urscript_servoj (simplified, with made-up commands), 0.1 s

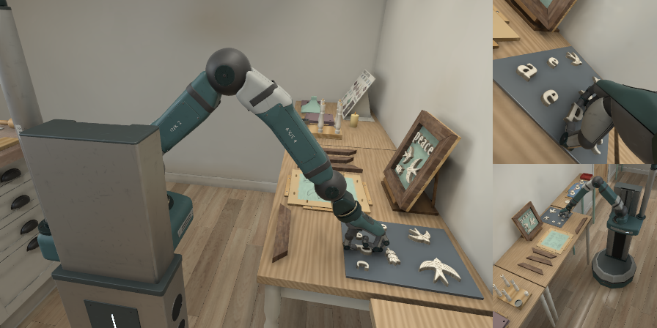R joints 87 36 106 0 0, 110 -587 865, 0 0 -100, 6 -100 0, 21, tips 17 22 106, 17 72 107, 6 44 65. Torso joints 598. Base. Camera -591 -392 1432, 89 16 -42, 18 -98 1
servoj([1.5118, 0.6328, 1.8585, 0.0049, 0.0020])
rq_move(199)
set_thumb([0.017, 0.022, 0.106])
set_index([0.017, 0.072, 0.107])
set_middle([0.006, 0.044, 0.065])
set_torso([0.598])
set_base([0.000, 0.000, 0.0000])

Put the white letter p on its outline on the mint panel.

servoj([1.5117, 0.6237, 1.8583, 0.0141, 0.0020])
rq_move(238)
set_thumb([0.017, 0.030, 0.104])
set_index([0.018, 0.064, 0.105])
set_middle([0.006, 0.044, 0.063])
set_base([0.000, 0.000, 0.0003])
